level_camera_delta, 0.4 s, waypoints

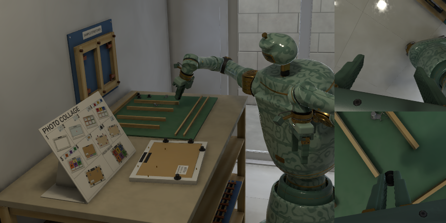R 17 702 2132, -32 90 28, 65 0 76, 13. L 405 660 1311, -1 100 0, -4 0 100, 86. Base. Camera 791, -2 35 94, 100 6 0

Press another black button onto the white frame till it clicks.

R512497341499476499487 L500500500500500500500 B500500500
